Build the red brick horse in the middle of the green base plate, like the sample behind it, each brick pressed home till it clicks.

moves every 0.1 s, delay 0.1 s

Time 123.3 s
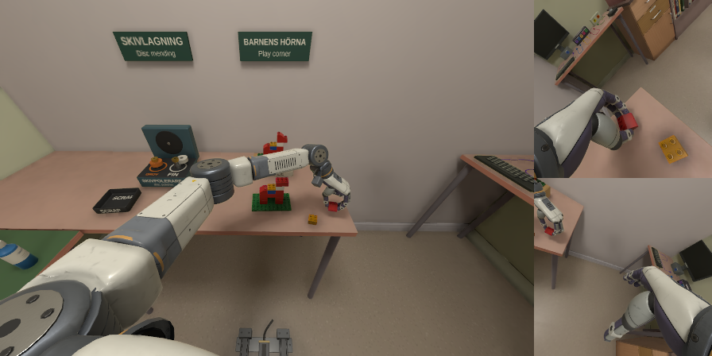C539 R624558274500600500539500592096t515488623i521606624m504606625r487607622l472604602e636552183 L561623366500600500401500515025t516474624i524433625m505434625r490459559l479460554e462571340 E523539

L481487506500480500500
L481487506500480500500r500499498l500499498
L481488506499480500500
L481487507499479500500e478483502
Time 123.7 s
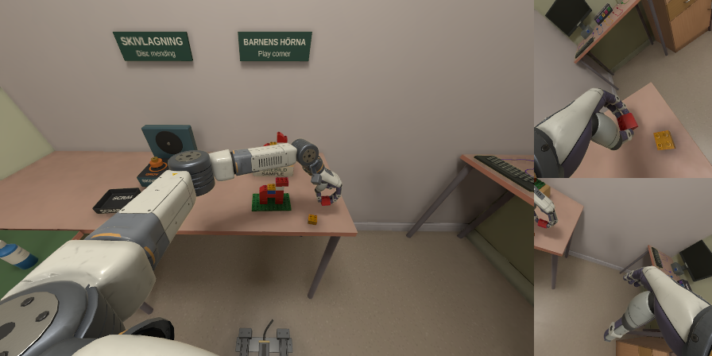C539 R624558274500600500539500592096t515488623i521606624m504606625r487607622l472604602e636552183 L553617369500600500401500485025t516474624i524433625m505434625r490458556l478459551e451567341 E523539

L482488507500479500500t503460481r499499499l500499499
L482488506500480500500
L482489505500480500500
L482488506500479500500
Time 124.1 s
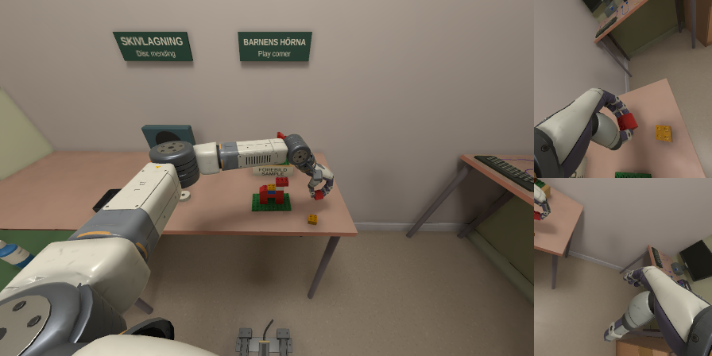C539 R624558274500600500539500592096t515488623i521606624m504606625r487607622l472604602e636552183 L545612371500600500409501458025t515474624i524433625m505434625r489457555l478458551e443561341 E523539

L482488507500479500500
L483488507500480500500
L483488506499480501500
L482488506499480501500
